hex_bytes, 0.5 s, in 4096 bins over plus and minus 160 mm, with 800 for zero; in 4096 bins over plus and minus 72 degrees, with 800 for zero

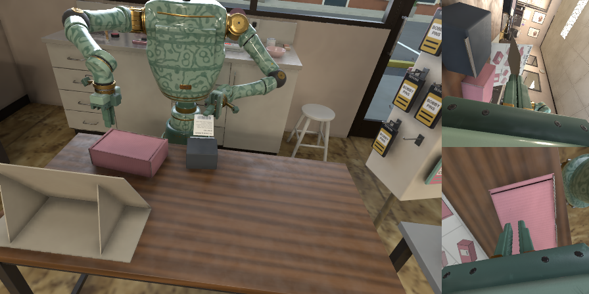R -357 514 845, -2 100 -3, 23 3 97, 12. L -17 522 967, -37 5 -93, 1 -100 -5, 0. Base. Camera 686, 5 57 82, 100 -8 0

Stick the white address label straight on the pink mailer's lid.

800800800800800800E374D87BFA237FE780800F44800800800
